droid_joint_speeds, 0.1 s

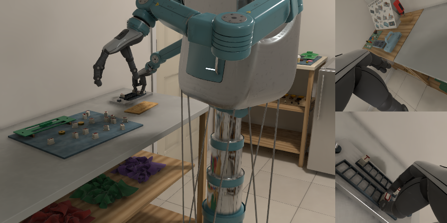R joints -53 28 49 71 62 -21 3, -18 -727 887, 2 -6 -100, 43 -90 6, 6, tips 16 31 124, 16 60 126, 7 45 62. L joints 75 24 -74 111 41 -97 77, 470 56 1169, 0 0 -100, -100 0 0, 96, tips 15 12 123, 21 -106 124, 4 -106 125. Torso joints 479. Base. Camera 915 1009 1406, -51 -80 -31, -84 54 0

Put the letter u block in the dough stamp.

[-0.01, 0.00, 0.03, 0.04, -0.04, -0.04, 0.04, 0.95, 0.001, -0.041, 0.010, 0.002, 0.040, 0.010, 0.000, 0.000, 0.000, 0.00, 0.01, 0.00, 0.01, 0.00, 0.00, 0.00, 0.00, 0.000, 0.000, 0.000, 0.000, 0.000, 0.000, 0.000, 0.000, 0.000, 0.000, 0.000, 0.000, 0.00]
